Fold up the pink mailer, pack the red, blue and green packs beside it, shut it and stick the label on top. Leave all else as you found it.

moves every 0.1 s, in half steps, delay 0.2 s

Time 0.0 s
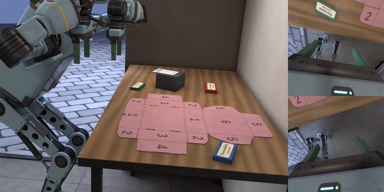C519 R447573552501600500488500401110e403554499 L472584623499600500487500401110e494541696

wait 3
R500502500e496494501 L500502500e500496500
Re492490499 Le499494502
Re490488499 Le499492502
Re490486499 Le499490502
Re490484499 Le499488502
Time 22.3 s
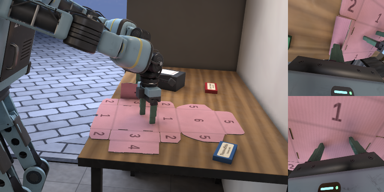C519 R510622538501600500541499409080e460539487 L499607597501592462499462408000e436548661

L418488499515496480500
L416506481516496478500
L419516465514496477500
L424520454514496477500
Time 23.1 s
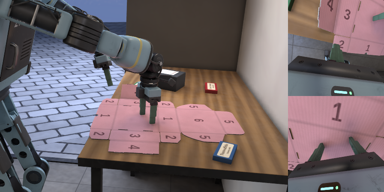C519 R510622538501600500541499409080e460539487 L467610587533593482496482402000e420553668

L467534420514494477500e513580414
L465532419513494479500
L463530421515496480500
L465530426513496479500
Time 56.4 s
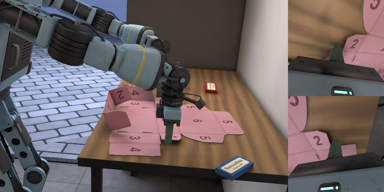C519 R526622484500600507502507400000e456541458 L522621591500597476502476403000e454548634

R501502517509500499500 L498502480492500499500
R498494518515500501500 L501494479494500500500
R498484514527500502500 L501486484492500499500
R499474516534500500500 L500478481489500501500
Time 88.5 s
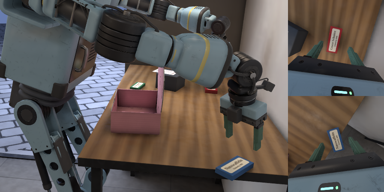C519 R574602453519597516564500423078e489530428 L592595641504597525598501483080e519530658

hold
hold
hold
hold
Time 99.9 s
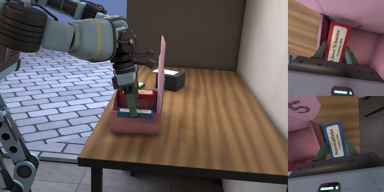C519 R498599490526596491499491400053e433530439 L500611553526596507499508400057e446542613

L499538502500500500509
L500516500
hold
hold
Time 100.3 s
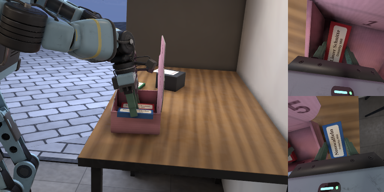C519 R498598490526596491499491400053e433529439 L500620553526596507499508400066e444546611

hold
hold
R502490540 L500456500e512474514
R503480581 L501412503e522454528
R503474600 L502394513500496500500e522448537
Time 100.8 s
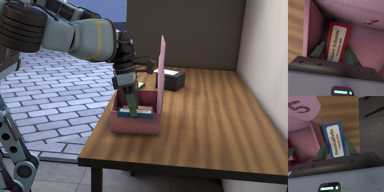C519 R499597496526596491499491400053e434530441 L500613553526596507499508400066e445545612

R502486595 L499408529500490500500e514458540
R504506592 L500436559498476499500e506472559
R502528583 L498470590496460501500e495490574
R500528552 L497494606495452503500e488504580
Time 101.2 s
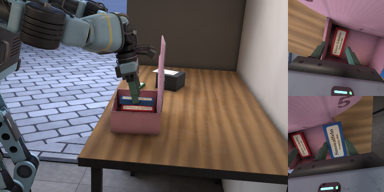C519 R499596516526596491499491400053e443530455 L499597562525596510512507401066e448535622

L501492608495454503500e485502577
L499494607495454503500e482500576
L497492604496454501500e478498573
L497496606496454501500e475498570
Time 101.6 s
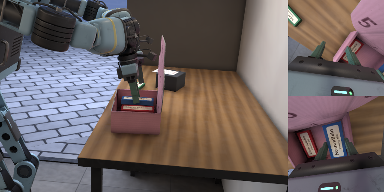C519 R499599521526596491499491400053e445533461 L499595583520597513542504409066e445536639

L499500607496454501500
L499502607496454501500
L497508604495456503500
L497512604497456503500
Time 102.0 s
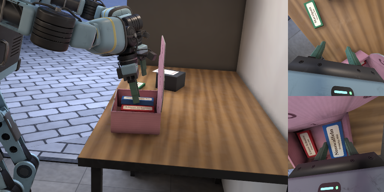C519 R499599521526596491499491400053e445533460 L499595606515598516570501429066e439536654

L497518604497454501500e470498547
L498524602496454501500e469498543
L498528596496458501500e472504535
L498518558498474499500
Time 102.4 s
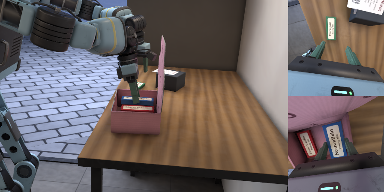C519 R499599520526596491499491400053e445533460 L499599629508598517590500457066e432536664

hold
hold
hold
hold
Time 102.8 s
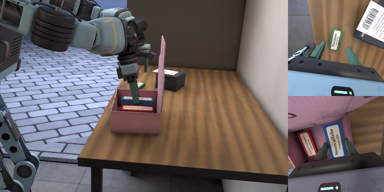C519 R499599520526596491499491400053e445533460 L498601636506598516595500468066e430537667

hold
R503538497 L501532503
R506576494 L501562504
R503590497 L499578504
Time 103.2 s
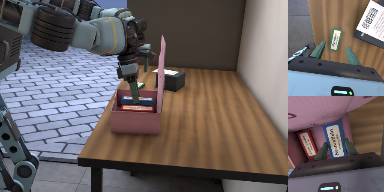C519 R500601520526596491499491400053e444534461 L499603636506598516595499468066e430538666

R502574501 L502570501500500500497
R500556500 L500558500500500500496
R500536500 L498542499500500500497
R500516500 L499520502
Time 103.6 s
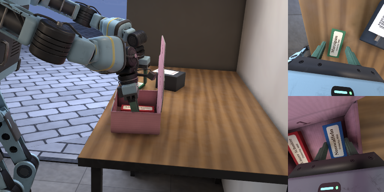C519 R500618520526596491499491400053e443543464 L499619637505598516595500468062e430545662

Re501496503 L500508500500500500497
hold
R500502500500500500509 L500500500500500500497
hold
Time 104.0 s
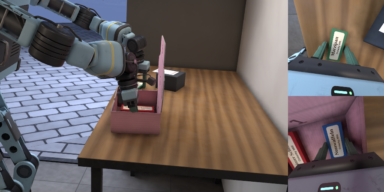C519 R500620520526596491499491400053e442543465 L499621637505598516595500468057e430546661

L500498500500500500497
R500498500
L500500500500500500497
hold
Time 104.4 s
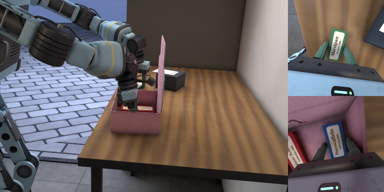C519 R500620520526596491499491400062e442543465 L498621637505598516595500468051e430546661

L500500500500500500497
hold
L500500500500500500497
hold
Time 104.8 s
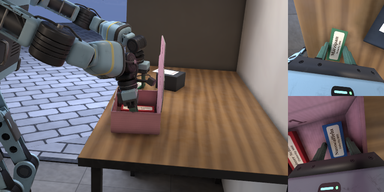C519 R500620520526596491499491400062e442543465 L498621637505598516595500468044e430546661

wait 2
R500454500 L500458494e502478513
R500408500 L501418484500502500500e506462521
R503386497500496500500 L504410457501516498500e512464508
R502396488499488502497 L502434429500530500500e518478489
R510406476501466503500 L504446411500536500500e526484473
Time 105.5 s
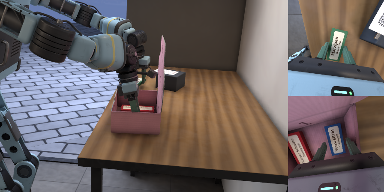C519 R500607520526596491499491400062e444535461 L499610634506598516594500466044e431540664

R512420462503444503497 L506454405500536500500e530486466
R510428455505434504500 L503464400500538500500e533490458
R506432456505432504497 L502474398499538502500e531494451
R508430456503432503500 L503484396500538500500e531496443
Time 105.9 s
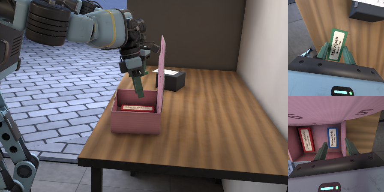C519 R502588513526597500529492405056e441525450 L499599615511598514582500442044e437537657

R508432456503432503497 L502494398500536500500
R510434455505432504500 L501500395500536500500
R517434455505430504497 L503498394500536500500
R533446458503430503500 L503498396500536500500
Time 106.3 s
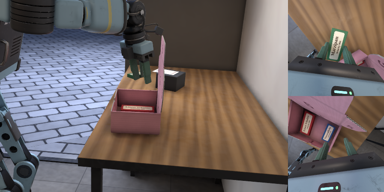C519 R504573504520597515572496431050e437518441 L499596593514598511562500422044e443537643

R547464465504432501497 L502500398500536500500e519494428
R557488481504440501500 L501502408498532499500e516492432
R558508491502446501497 L501502418498528499500
R546514500502456501500 L501502418500528500500
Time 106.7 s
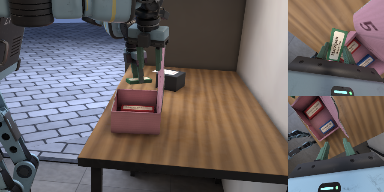C519 R513563495506597525598500479044e441516447 L500596568516598506536500407044e448536628

R523512501500476500497 L501506408500532500500
L499508399500536500500
R499500496498500499497 L497508394500536500500
L498508411501530498500
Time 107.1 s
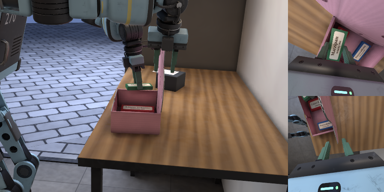C519 R520565495500596526600500499038e446516457 L500598551517599503516500401044e448536610

R499502502500500500497 L500504454501516498500
R501502503
hold
L499500502498500499500
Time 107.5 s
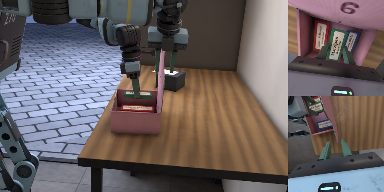C519 R519565494500597526600500499032e446516457 L500599536518598500499501400044e446536599

hold
hold
R500500500500500500497 L503536497
L504574493e485524468
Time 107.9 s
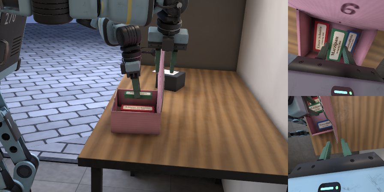C519 R520565494500597526600500499032e446516457 L500599536518598499499500400044e446536600

L502588494
L503576499
L500558500
L500536500500502500509
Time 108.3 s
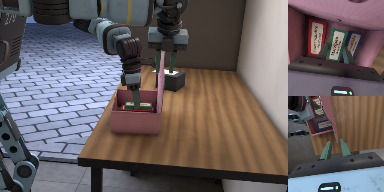C519 R520565494500597526600500499029e446516457 L500614535518598500499500400044e442542592

L500516500
hold
hold
hold
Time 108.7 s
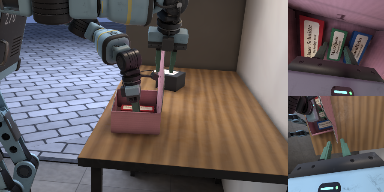C519 R520565494500597526600500499029e446516457 L500621535517598499498500400053e441544590

hold
L500456500
L500412500
L503392505
L502398513500502500496e529452545
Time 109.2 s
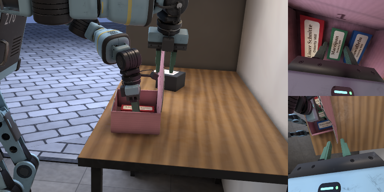C519 R520565494500597526600500499029e446516457 L500614535518598499498500400053e444541595

L508406532495522496500e529458579
L512416552489546490496e522468612
L512420565485558487500
L508420566485560487496
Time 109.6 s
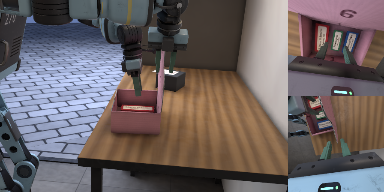C519 R520565494500597526600500499029e446516457 L501593540520598495486497401047e449533611

L504424564485558487500
L507420563485558487497
L508422566485558487500
L509428568485558487497
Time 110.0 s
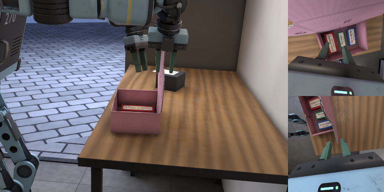C519 R520565494500597526600500499029e446516457 L503575554524594474445491417040e448528636

L518442573485558487500
L528458574485558487497
L543490569487558487500
L550522560488556486496
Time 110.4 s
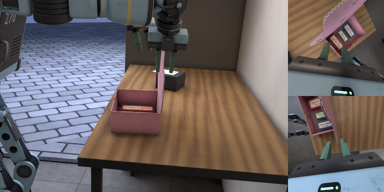C519 R520565495500597526600500499029e446516457 L506561570518587454414491449034e444526650

L548542541489550488500
L543544529491542489500
L537544521491538489500
L525532514494526492500
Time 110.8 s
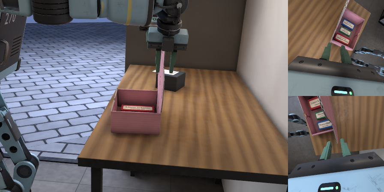C519 R520565495500597526600500499029e446516457 L516565581505581441401496487030e445529645

L509514505499510497500
hold
hold
R498526506500502500500 L494520485501492498500
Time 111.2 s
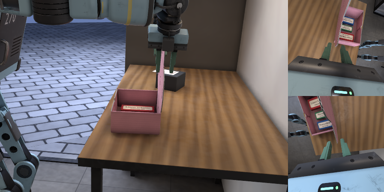C519 R520565494500597526600500499029e446516457 L521570583499578438400500502030e447529638

R499550510500502500497 L490540472501488498492
R498556512 L491546470500492500500e494524504
R501538511e499512502 L500530475500496500478
R500522506499500497497 L501518485
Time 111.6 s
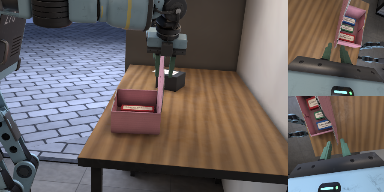C519 R519572496500597526600500498026e446520457 L519576580502579439400500497022e446534640

hold
R500500500500500500497
hold
R500500500500500500497
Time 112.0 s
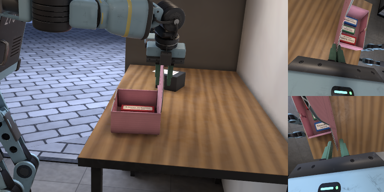C519 R519576497501597526600500498020e446520457 L519579577503579438400501496002e446534639

hold
R502500501500500500497
R502500501
R500500500500500500497
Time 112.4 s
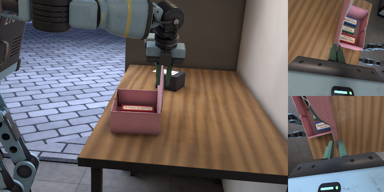C519 R519576497501597526600500498014e446520457 L519579577503579438400501496002e446534639

hold
R500500500500500500497
R502500501
R502500501500500500497
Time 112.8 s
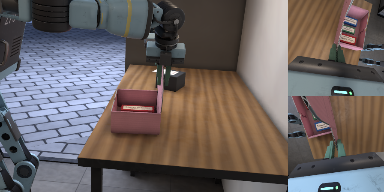C519 R519576497501597526600500498006e446520457 L519579577503579438400501496002e446534639

hold
hold
R498500499500504500500 L498504499500498500500
R494500500499518502500 L494504498500486500500
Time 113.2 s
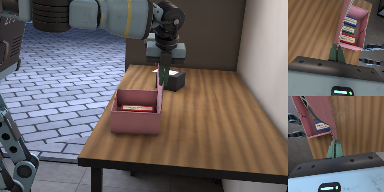C519 R519576497501597526600499498002e446520457 L519579577503579438400500496002e446534639

R487500502499534502500 L488504498500472500500
R482500505499548502500 L481504494500456500500
R479500506499558502500 L475504492500444500500
R479500508499562502500 L474504489500438500500
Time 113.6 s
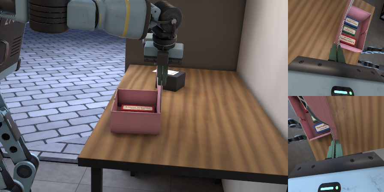C519 R517576497506597525598499480002e443521451 L517579577512579440402500481002e442537648

R482500511499564502500e485492474 L476504484500438500500e474524527
R483500513499564502500e490490484 L476504482500438500500e479548501
R482500515499566502500e494492492 L476504477500436500500e480566477
R481502519499572502500e499500497 L478504472499430497500e485576451
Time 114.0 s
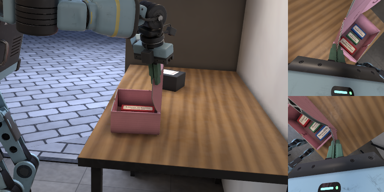C519 R513576500519596520575499434002e439520445 L512579574541579454425501434002e436542655

R481502521501576498500e501516504 L480506470499426496500e494566435
R479504525502578494500e501522509 L481506467496424492500
R481506525503578490500 L481508467494424487500
R479510525506570483500 L480512470494432481500
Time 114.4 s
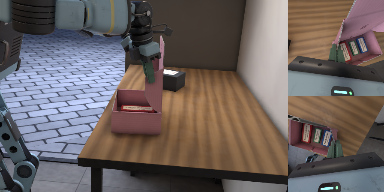C519 R509576504528596509536498407002e438523444 L507579569560577478464501407002e434556642

R475516519506556475500 L478516476492446472500
R467524510505532464500 L473524487494468460500
R461532502502514454500 L468532496497486453500e461544508
R461540498500502449500 L466538501500498448500e456540526
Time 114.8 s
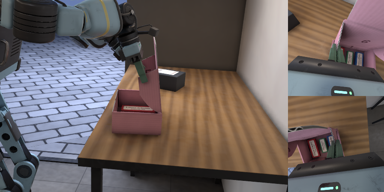C519 R503579509549587497490502401002e437528444 L502583563579561506510497401002e431565629

R464544495498498449500 L469540505503502446500e455538523
R470544494495496450500 L473540504504504449500e459532516
R477542494493494456500 L480538504504506455500e467526510
R485532495493496468500 L484528503505506466500e477516505
